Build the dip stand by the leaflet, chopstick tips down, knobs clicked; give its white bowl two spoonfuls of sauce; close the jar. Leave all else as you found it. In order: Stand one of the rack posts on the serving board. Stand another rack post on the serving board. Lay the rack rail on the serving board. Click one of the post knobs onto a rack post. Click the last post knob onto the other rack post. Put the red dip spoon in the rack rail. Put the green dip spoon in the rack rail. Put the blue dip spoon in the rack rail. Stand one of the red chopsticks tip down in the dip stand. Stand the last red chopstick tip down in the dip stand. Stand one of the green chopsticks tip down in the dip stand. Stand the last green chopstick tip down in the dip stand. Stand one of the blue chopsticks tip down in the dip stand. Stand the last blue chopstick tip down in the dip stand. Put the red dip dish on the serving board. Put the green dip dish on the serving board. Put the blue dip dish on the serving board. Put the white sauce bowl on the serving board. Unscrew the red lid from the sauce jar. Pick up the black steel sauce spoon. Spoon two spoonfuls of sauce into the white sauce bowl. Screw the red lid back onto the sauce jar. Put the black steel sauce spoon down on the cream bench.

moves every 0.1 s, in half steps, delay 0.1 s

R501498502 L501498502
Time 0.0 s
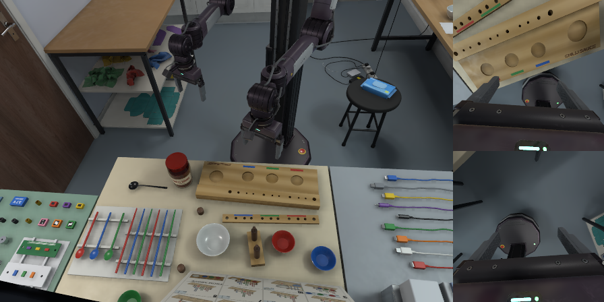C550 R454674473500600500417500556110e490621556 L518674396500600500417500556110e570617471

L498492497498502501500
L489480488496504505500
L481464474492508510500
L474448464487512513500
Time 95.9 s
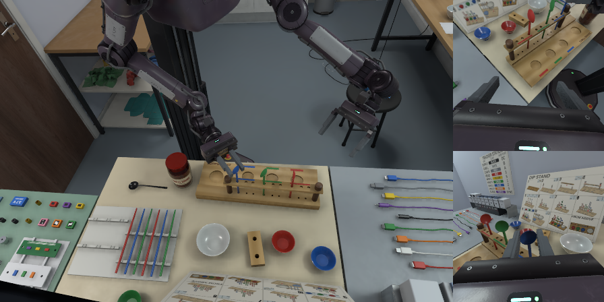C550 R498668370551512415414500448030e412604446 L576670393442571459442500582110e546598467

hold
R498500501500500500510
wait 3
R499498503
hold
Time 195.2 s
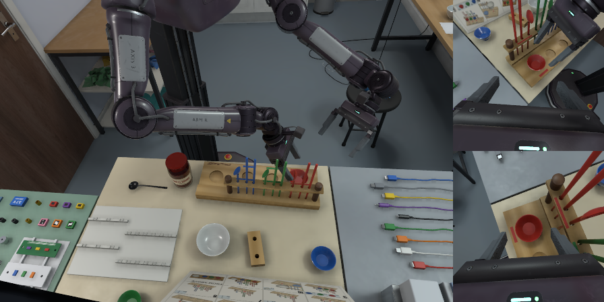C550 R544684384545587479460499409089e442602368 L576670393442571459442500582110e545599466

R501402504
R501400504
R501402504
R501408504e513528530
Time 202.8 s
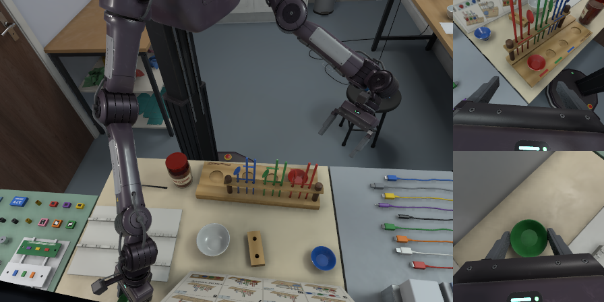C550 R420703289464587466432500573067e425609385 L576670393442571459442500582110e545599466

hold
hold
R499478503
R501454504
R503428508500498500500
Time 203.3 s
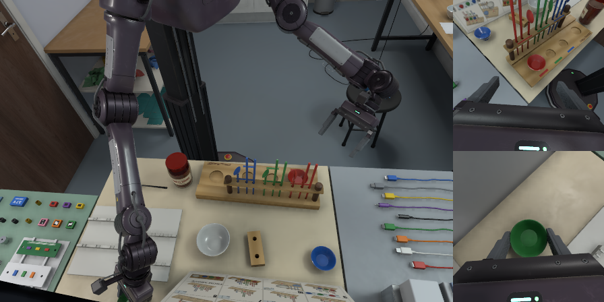C550 R420701289464587466432500573066e424609386 L576670393442571459442500582110e545599466

R507410510500494500500
R507398510500492500500e467494529
R508392509500492500500
R508388509500492500500
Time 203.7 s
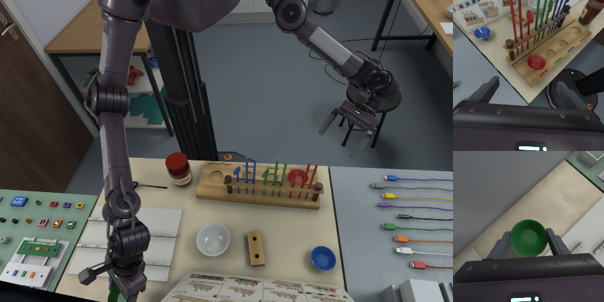C550 R421683290465587464429501570066e416609394 L575670393442571459442500582110e545599466

R509388511500492500500
R517390515501490502500
R524392522501488502500
R535398532500486500500
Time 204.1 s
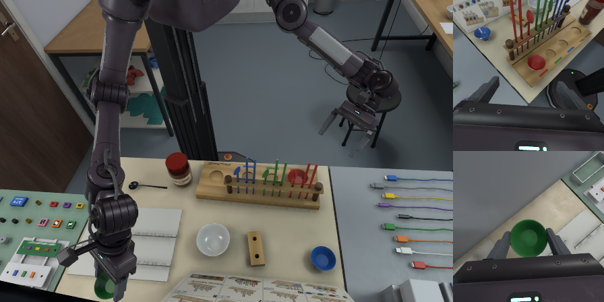C550 R424659292468586462424500565066e416611400 L575670393442571459442500582110e545599466

R545408542500484500500
R560424554500480500500
R571442563500478500500
R578462571500480500500
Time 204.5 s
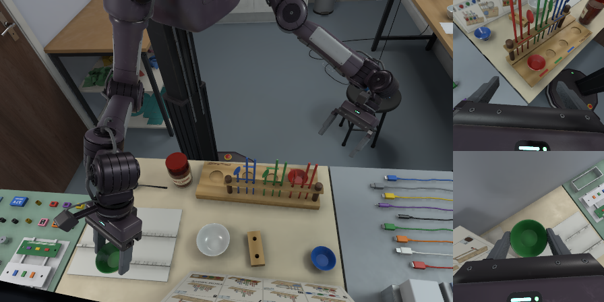C550 R433640301473586458416500555066e424616407 L576670393442571459442500582110e545599466

R582478573500480500500e517508539
R584490576502478499500e507504539
R585496578502478499500e490496535
R587500577502478499500e476490525
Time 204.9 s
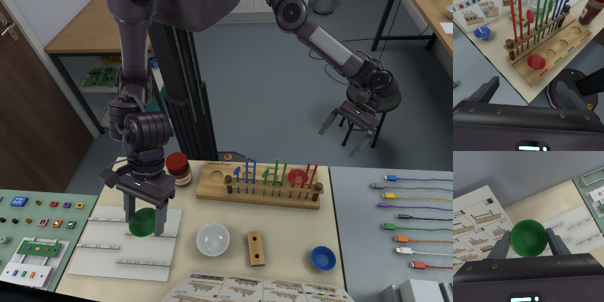C550 R451634316479586454409500541066e427618417 L576670393442571459442500582110e545599466

R587502577502478499500e470488513
R587502577500478500500e471490500
R585500578500478500500e472490487
R585500578502478499500
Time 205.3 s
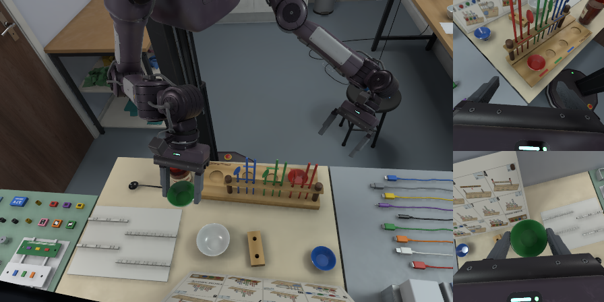C550 R469634332487586451403500526066e420615421 L576670393442571459442500582110e545599466

R588500578502480499500
R588500578502480499500
R586500580502478499500
R586502580502478499500
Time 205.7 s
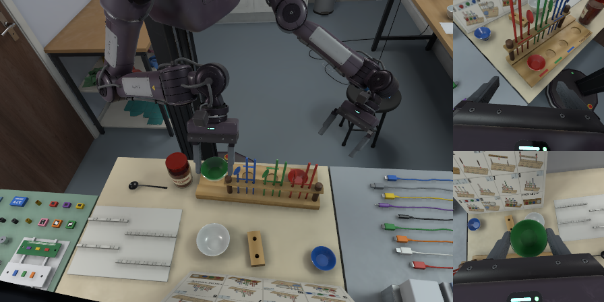C550 R488634349494586450401500511066e416613413 L576670393442571459442500582110e545599466

R586504580500478500500e543514457
R585512578500478500500
R584524576502478499500
R578544571502478499500
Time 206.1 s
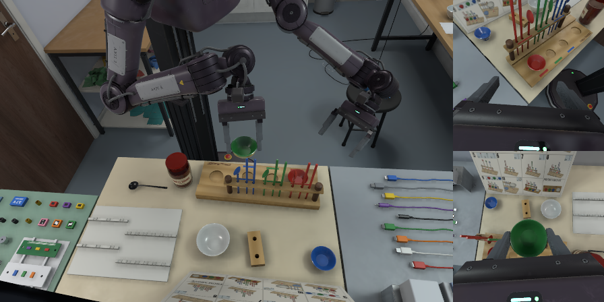C550 R506635365502586449400499495066e423615403 L576670393442571459442500582110e545599466

R568562563502478499500
R553582551502480499500
R541596540502482499500
R529606529502484499500
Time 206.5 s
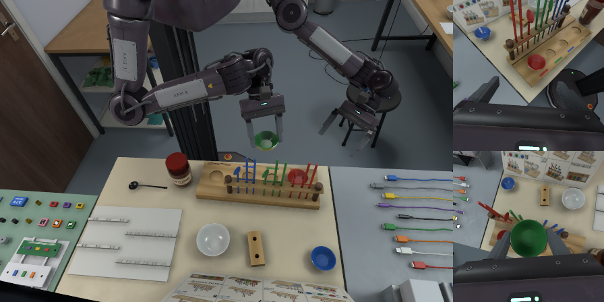C550 R520645377509586450402500481066e431614391 L576670393442571459442500582110e545599466

R518610519502486499500
R512612514501488502500
R508610509501490502500
R507604507502492499500
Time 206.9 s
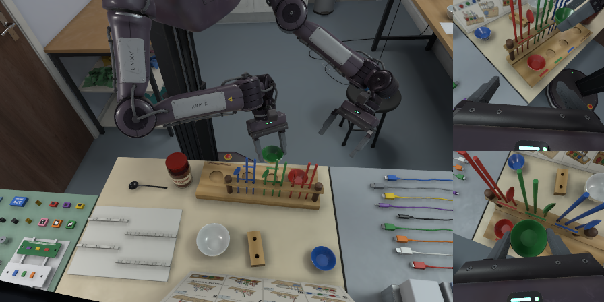C550 R526671383515586452405500469066e442605371 L576670393442571459442500582110e545599466

R503592505502494499500e568474472
R501570502500496500500
R500548500
R498530501500498500500
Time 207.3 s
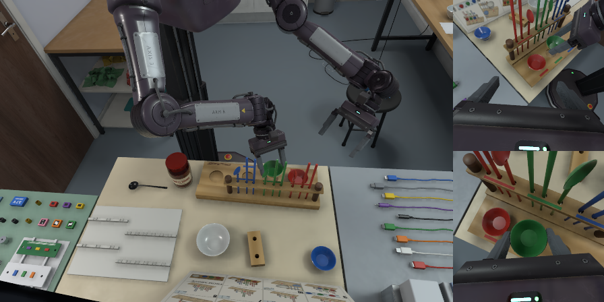C550 R528691384518586453406500465066e456600365 L576670393442571459442500582110e545599466

R498516501
R498508501
hold
hold
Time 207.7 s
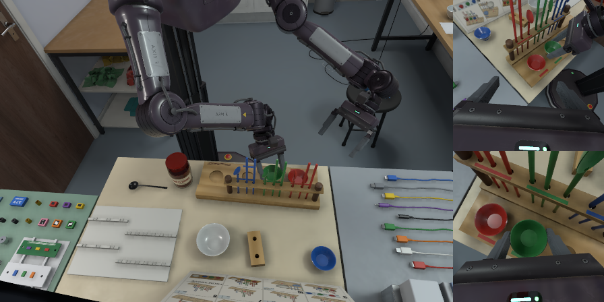C550 R528696384518586453407500464066e459600365 L576670393442571459442500582110e545599466

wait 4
R498500501
hold
hold
hold
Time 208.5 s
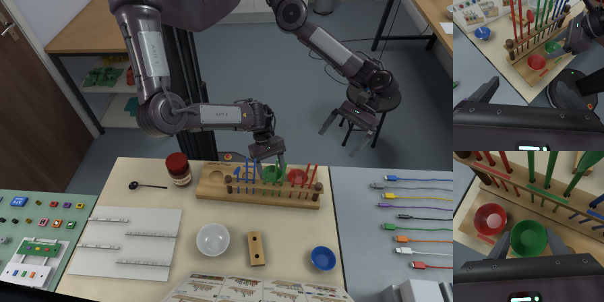C550 R528697384518586453407500464066e459600365 L576670393442571459442500582110e545599466

R499498503502500499500
R499502503
R499506503
R499508503
R498510501
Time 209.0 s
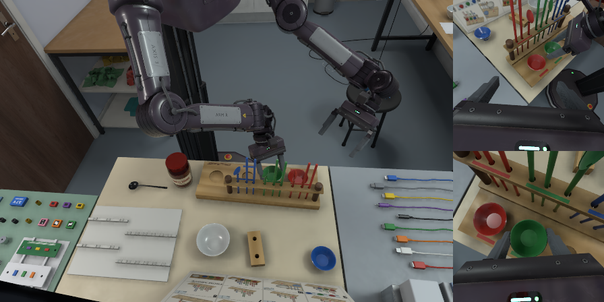C550 R528697384519587454407501464066e459600365 L576670393442571459442500582110e545599466

R498510501
R499504503
hold
hold
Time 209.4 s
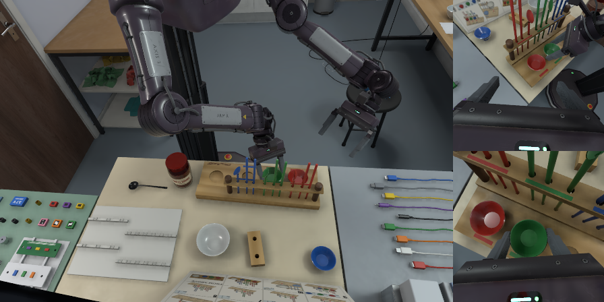C550 R528699384518587454407501464066e460600366 L576670393442571459442500582110e545599466

R499500503500500500512
hold
hold
hold
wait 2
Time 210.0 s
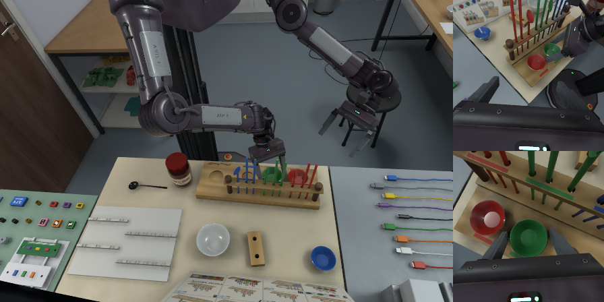C550 R528700384518587454407501464078e460600366 L576670393442571459442500582110e545599466

R495480511
R492460520
R489446524
R490436521500500500512
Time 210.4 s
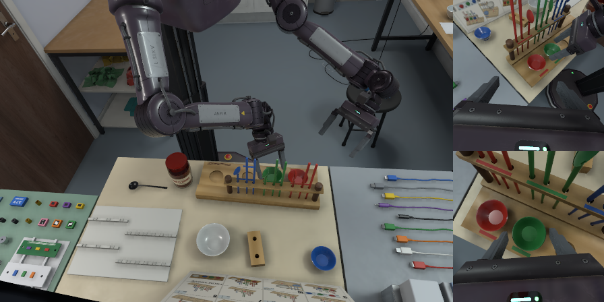C550 R527694387518587454407501464078e458600365 L576670393442571459442500582110e545599466

R497420507500498500500
R502404489499496498500
R506396479497494499500
R508394476497494499500
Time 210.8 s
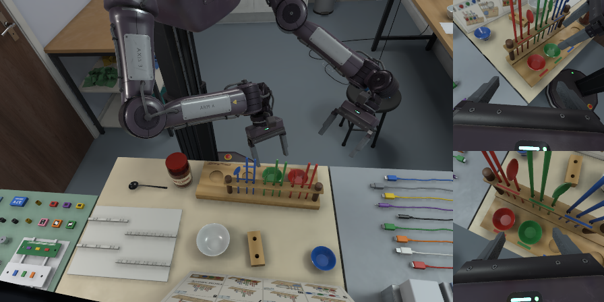C550 R527675387520587454408502462090e447601366 L576670393442571459442500582110e545599466

R511396469496492498500e455538559
R513402458494490499500e467536563
R516414441493488497500e477526549
R521428426493484497500e492514527
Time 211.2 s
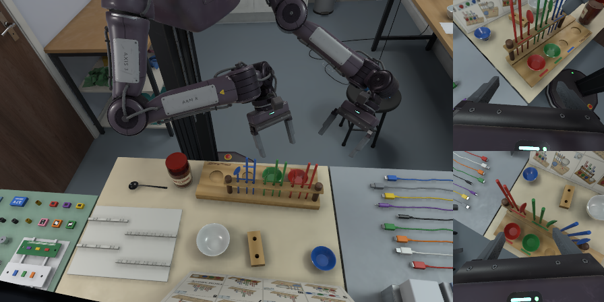C550 R529653379525585454411502455090e436608377 L576670393442571459442500582110e545599466

R528446412492480496500e502492484
R531466405491476494500e502458434
R531484398491476494500e492422397
R529498399492476496500
